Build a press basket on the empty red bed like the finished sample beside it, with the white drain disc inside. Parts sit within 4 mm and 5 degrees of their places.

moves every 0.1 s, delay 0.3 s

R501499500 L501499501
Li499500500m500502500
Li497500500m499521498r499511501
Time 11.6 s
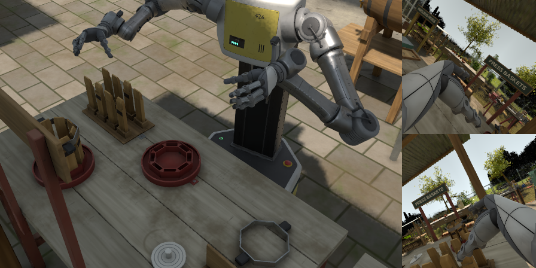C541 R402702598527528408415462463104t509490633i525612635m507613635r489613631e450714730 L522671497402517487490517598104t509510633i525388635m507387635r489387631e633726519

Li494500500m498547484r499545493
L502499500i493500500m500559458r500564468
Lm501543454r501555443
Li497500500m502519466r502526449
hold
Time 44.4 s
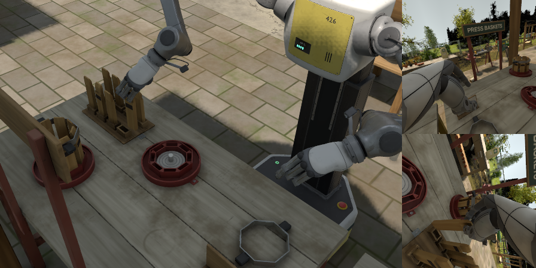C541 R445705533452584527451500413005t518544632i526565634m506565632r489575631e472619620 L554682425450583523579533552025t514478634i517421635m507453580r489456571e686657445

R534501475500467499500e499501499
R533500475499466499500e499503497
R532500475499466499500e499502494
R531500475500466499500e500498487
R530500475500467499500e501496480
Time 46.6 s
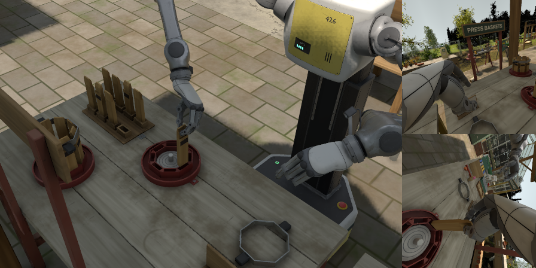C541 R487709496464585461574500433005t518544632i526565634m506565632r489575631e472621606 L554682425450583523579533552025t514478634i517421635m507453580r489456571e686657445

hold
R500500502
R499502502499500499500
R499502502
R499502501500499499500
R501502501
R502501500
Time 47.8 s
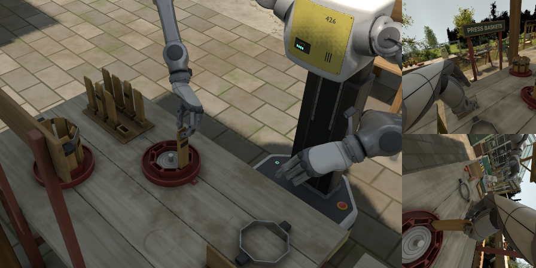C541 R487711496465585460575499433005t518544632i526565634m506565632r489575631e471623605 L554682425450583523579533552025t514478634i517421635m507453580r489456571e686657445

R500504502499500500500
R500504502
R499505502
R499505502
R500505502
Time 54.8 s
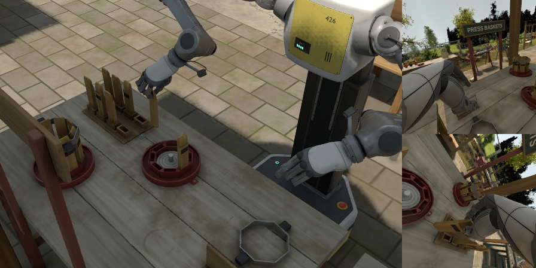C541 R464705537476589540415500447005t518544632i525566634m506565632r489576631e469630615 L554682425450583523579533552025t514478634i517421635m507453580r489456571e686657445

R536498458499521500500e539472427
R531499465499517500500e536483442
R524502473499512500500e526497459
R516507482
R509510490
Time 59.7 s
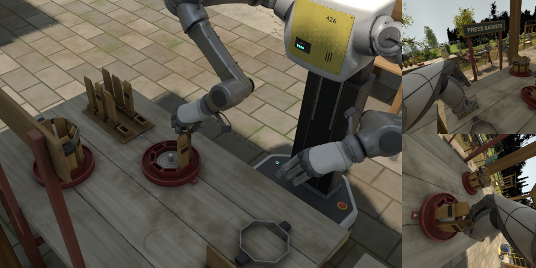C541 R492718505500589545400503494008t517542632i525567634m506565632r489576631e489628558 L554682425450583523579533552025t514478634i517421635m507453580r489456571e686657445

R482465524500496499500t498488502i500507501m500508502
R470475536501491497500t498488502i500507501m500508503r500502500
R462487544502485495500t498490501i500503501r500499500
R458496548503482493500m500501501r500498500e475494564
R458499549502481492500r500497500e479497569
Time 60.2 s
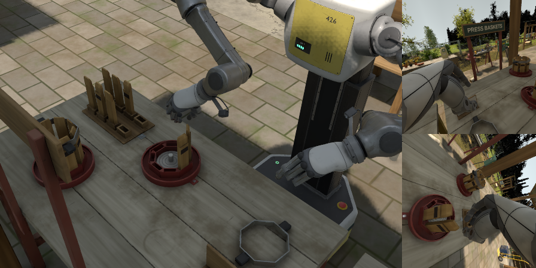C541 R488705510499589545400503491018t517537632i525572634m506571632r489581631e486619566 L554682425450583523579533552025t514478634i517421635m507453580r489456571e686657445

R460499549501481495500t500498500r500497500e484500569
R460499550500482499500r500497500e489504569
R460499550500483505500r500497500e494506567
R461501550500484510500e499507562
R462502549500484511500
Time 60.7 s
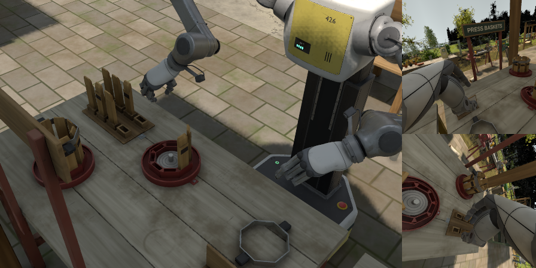C541 R466702534493588547409514460031t515527634i525575635m506575635r489578631e474615601 L554682425450583523579533552025t514478634i517421635m507453580r489456571e686657445

R463504548500484511500
R467513542501488507500
R473522534501493503500
R483529520500497501500e500512511
R493530508500499501500
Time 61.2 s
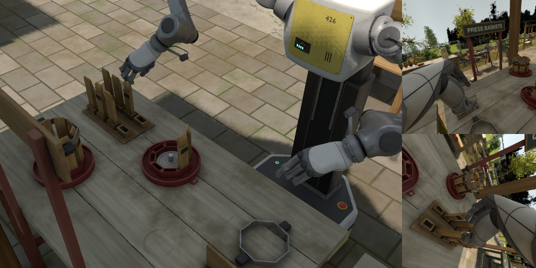C541 R443702560466585541425502434032t515527634i525575635m506575635r489575631e474620637 L554682425450583523579533552025t514478634i517421635m507453580r489456571e686657445

R499525502
R501519501
R501510501
hold
R501499501
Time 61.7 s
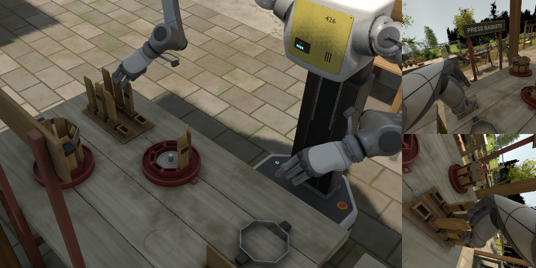C541 R435717569461583540430501429032t515527634i525575635m506575635r489575631e474627644 L554682425450583523579533552025t514478634i517421635m507453580r489456571e686657445

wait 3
R501499500
hold
R501499500
hold
hold
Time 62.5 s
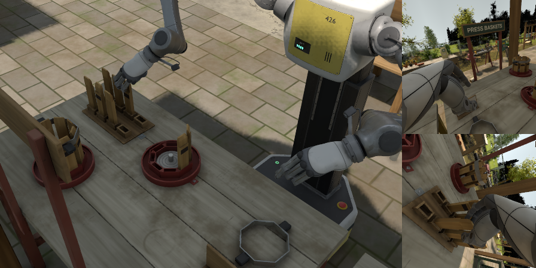C541 R435719569461583540429501429032t515527634i525575635m506575635r489575631e474628643 L554682425450583523579533552025t514478634i517421635m507453580r489456571e686657445

Rt501505501i501496501m501496501
Rt501507500i501492498m500493497
Rt502513498m500493497
Rt503515497i500492498m499493497
Rt503514497i499493498m500493497
Rt502512497i499493498m500493497
Rt502513496i498493497m500493496
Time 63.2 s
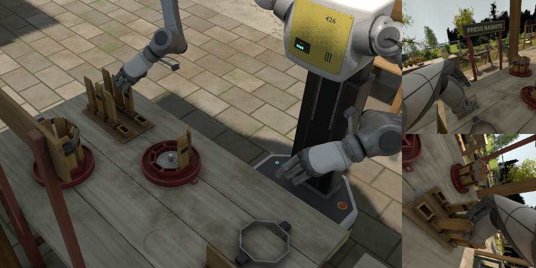C541 R435719569461583540429501429018t516533634i526568634m506569633r489575631e474628643 L554682425450583523579533552025t514478634i517421635m507453580r489456571e686657445

Rt503515495
Rt503515494
hold
hold
R501487501
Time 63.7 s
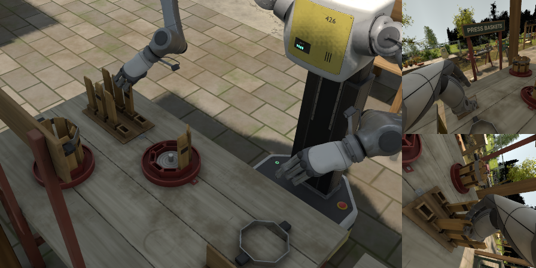C541 R435719569461583540429501429005t517543632i525564633m506564631r489575631e474628643 L554682425450583523579533552025t514478634i517421635m507453580r489456571e686657445

R502474498
R509466487
R516467473500498500500e499483483
R524479458500491500500e495488471
R529492449500484500500e493494465
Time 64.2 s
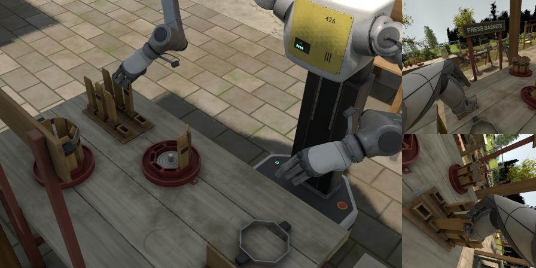C541 R435714569461583540429501429005t518544632i525565633m506565631r489575631e475626644 L554682425450583523579533552025t514478634i517421635m507453580r489456571e686657445

R531499446500480500500
R532499445500478499500
R532499446499477499500
R532499446499477499500e497501463
R531500446499478499500e498500462
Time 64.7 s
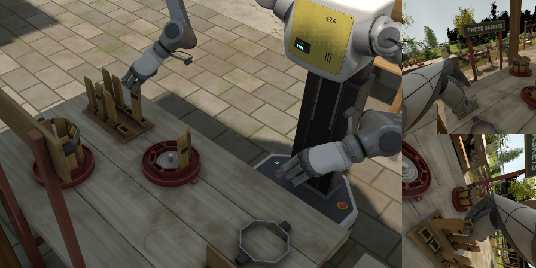C541 R448705546454583531445501416005t518544632i525565633m506565631r489575631e473621631 L554682425450583523579533552025t514478634i517421635m507453580r489456571e686657445

R531500446499478500500e499502462
R529500447499478500500e500504465
R527499450499480499500e502504465
R524500457499487499500e504503464
R520502466499493499500
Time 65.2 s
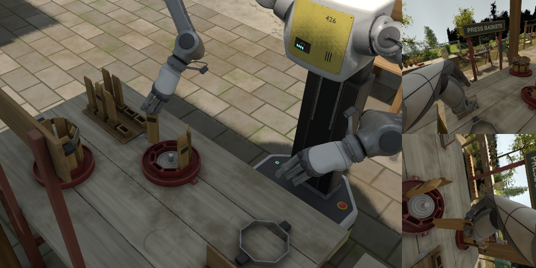C541 R464706515446584511483502401005t518544632i525565633m506565631r489575631e471622611 L554682425450583523579533552025t514478634i517421635m507453580r489456571e686657445

R514506476
R509509487
R504507495
hold
hold
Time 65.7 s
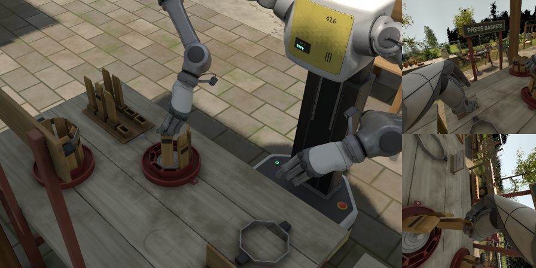C541 R476707493446584499504502400005t518544632i525565633m506565631r489575631e473623594 L554682425450583523579533552025t514478634i517421635m507453580r489456571e686657445

R500499502
hold
hold
R499499502
R499499503
hold
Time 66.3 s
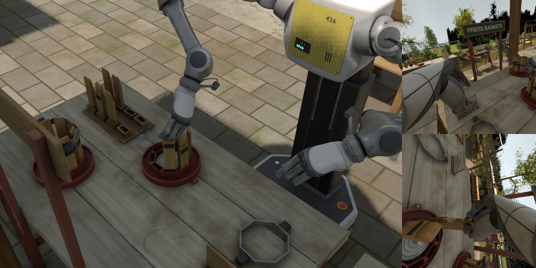C541 R477709492446584499504501400005t518544632i525565633m506565631r489575631e473625592 L554682425450583523579533552025t514478634i517421635m507453580r489456571e686657445

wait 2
R500500501
R500502502501500500500
R500503502
R500502501501500500500
R500502501
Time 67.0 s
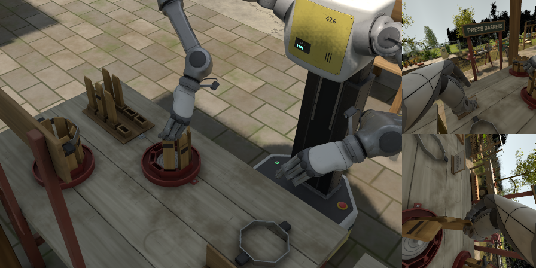C541 R477709492446584499504501400005t518544632i525565633m506565631r489575631e473626592 L554682425450583523579533552025t514478634i517421635m507453580r489456571e686657445

R500502500
R501501499
R501500498
R500501498
R500503500
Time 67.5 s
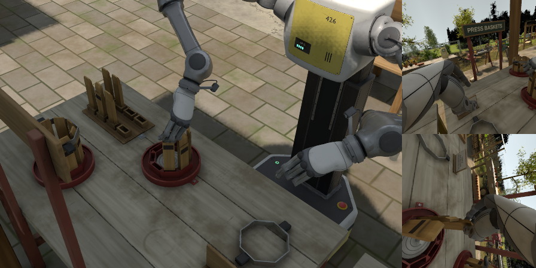C541 R477711492446584500504503400005t518544632i525565633m506565631r489575631e473626591 L554682425450583523579533552025t514478634i517421635m507453580r489456571e686657445

R500504501
R500504502
R500504502
R500504502
R500505502
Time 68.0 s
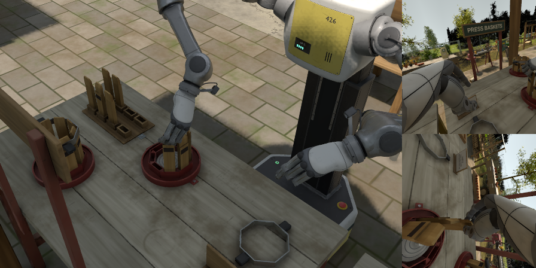C541 R477713491446584500504503400005t518544632i525565633m506565631r489575631e473628589 L554682425450583523579533552025t514478634i517421635m507453580r489456571e686657445

R500505503
R500505503
R500504502
R500504502
R500504502
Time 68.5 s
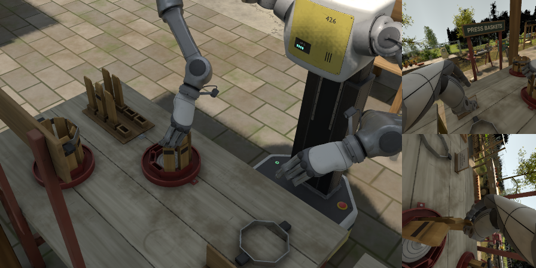C541 R477716491446584500504503400005t518544632i525565633m506565631r489575631e473630589 L554682425450583523579533552025t514478634i517421635m507453580r489456571e686657445

R500503502
hold
hold
Rt501507498i499496499m500497499
R500499501t500501500i500499500m500499500
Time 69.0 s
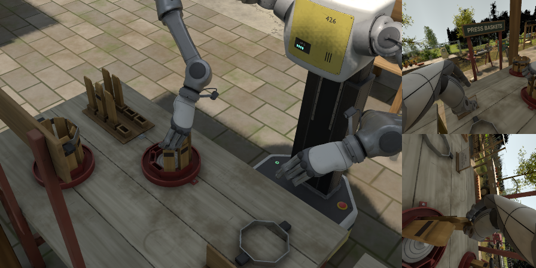C541 R477718491446584500504503400005t518544632i525565633m506565631r489575631e472632589 L554682425450583523579533552025t514478634i517421635m507453580r489456571e686657445

Rt500499500i500501500m500501500r500501500
R500496502e502495497
R500484502t500500499i500501500m500501500r500502500
R498471504500501500500t500499500i500501500m500501500r500502500
R488464516500503500500t499495500i500505500m500505500r500505500
R476464530499506501500t498488501i500507501m500507502r500503500
R464476543497512502500t498488502m500507503r500501500e497486540
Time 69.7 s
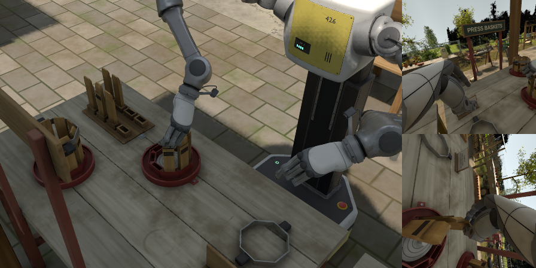C541 R476714491446584500504503400008t517542632i525567634m506566631r489577631e473629590 L554682425450583523579533552025t514478634i517421635m507453580r489456571e686657445

R456490550495518503500t498491501i500503501r500498500e495499542
R453498552494522503500t499495501i500501501m500502502e494508543
R453500552494523502500r500497500e497508538
R454500552497523501500t500498501r500497500e500503533
R454500552501523499500e502499526
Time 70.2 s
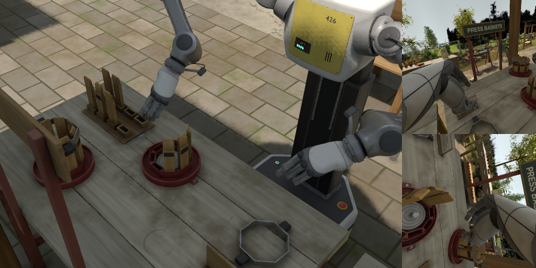C541 R459702511445583507483497401029t515529634i525574635m506574634r489579631e472621608 L554682425450583523579533552025t514478634i517421635m507453580r489456571e686657445

R453500551504523498500e503495517
R453501550506523497500
R456508547505520498500
R463517540502515500500
R476527527501508501500
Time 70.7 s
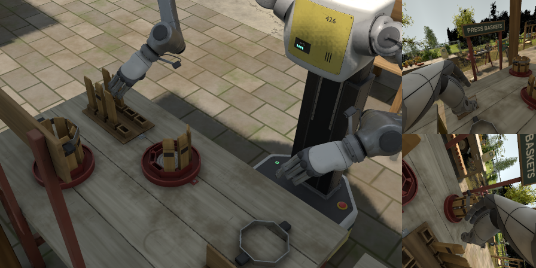C541 R434702539453584528444497417032t515527635i525574635m506575635r489576631e472622626 L554682425450583523579533552025t514478634i517421635m507453580r489456571e686657445

R489533514e495516494
R497530505
R500522501500500500500
R501511500
hold
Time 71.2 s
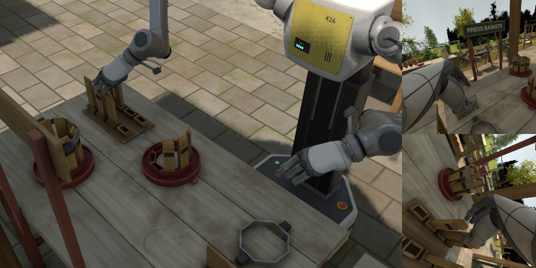C541 R420715555460583539430500429032t515527635i525574635m506575635r489576631e471627630 L554682425450583523579533552025t514478634i517421635m507453580r489456571e686657445

hold
R501499501
hold
hold
hold
R501499500
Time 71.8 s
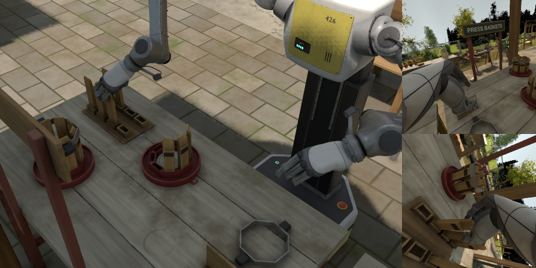C541 R420719554460583539430500429032t515527635i525574635m506575635r489576631e470630629 L554682425450583523579533552025t514478634i517421635m507453580r489456571e686657445

hold
hold
R501499501
hold
Rt501507501i502496501m501496501
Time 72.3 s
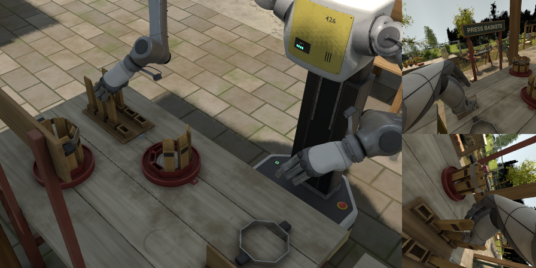C541 R420719554460583539430500429032t515527635i525574635m506575635r489576631e470630628 L554682425450583523579533552025t514478634i517421635m507453580r489456571e686657445

Rt503516497i501492498m500493497
Rt503516496i500492498m500493497
Rt503516496i499493498m499493497
Rt503513496i499493498m499493497
Rt502512497i499493498m499493497
Rt503515494
Rm500493497
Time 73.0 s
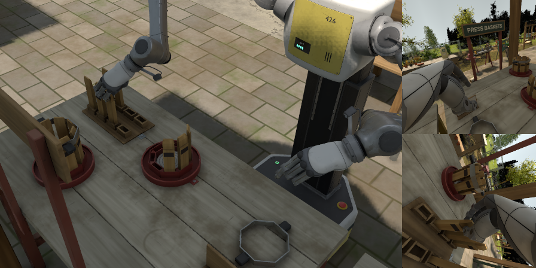C541 R420719554460583539430500429008t517543632i526567634m506567633r489576631e470630629 L554682425450583523579533552025t514478634i517421635m507453580r489456571e686657445

hold
Ri499493497
hold
hold
R501489501
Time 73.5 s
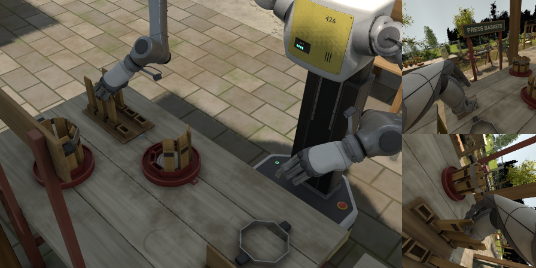C541 R420719554460583539430500429005t518545632i526566634m506566632r489576631e470630629 L554682425450583523579533552025t514478634i517421635m507453580r489456571e686657445

R503477500
R510468495
R520466490
R534476481e502484485
R546490474
R551498470501499500500
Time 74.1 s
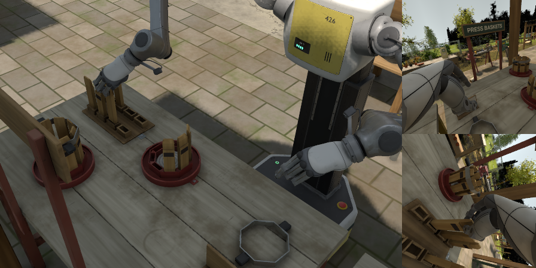C541 R422711553461583539430500429005t518545632i526567634m506566632r489576631e471626630 L554682425450583523579533552025t514478634i517421635m507453580r489456571e686657445

R552500470e498497463
R553500471500499499500e500496459
R552499472500499499500e501498459
R552500472500499499500e503500456
R551500472500499499500e505500455
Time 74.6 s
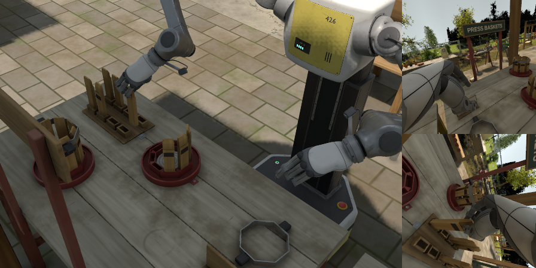C541 R445705540460583539431500428005t518545632i526567634m506566632r489576631e471622618 L554682425450583523579533552025t514478634i517421635m507453580r489456571e686657445

R548500473500499499500e508500454
R544499476e509501458
R538501480500499500500e509502463
R531503484e509503468
R521507489
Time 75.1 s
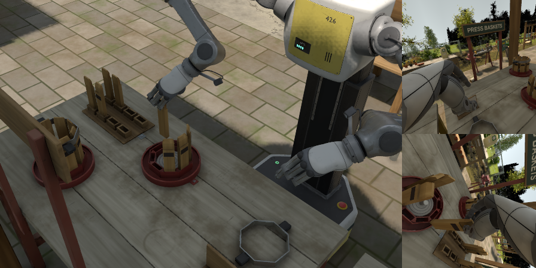C541 R473706524460583538432500427005t518545632i526567634m506566632r489576631e474621595 L554682425450583523579533552025t514478634i517421635m507453580r489456571e686657445

R512509494499500499500
R505507499
hold
hold
hold
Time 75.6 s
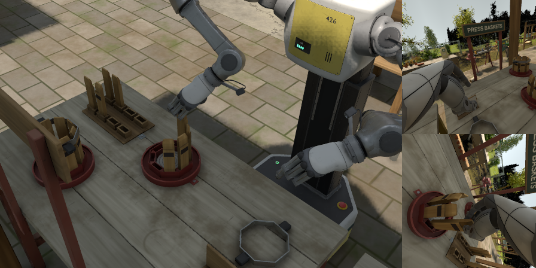C541 R487708516460584537433500426005t518545632i526567634m506566632r489576631e478623580 L554682425450583523579533552025t514478634i517421635m507453580r489456571e686657445

hold
R500499501
R500500501
R500501501501500500500
R499502501
R499503501501499501500
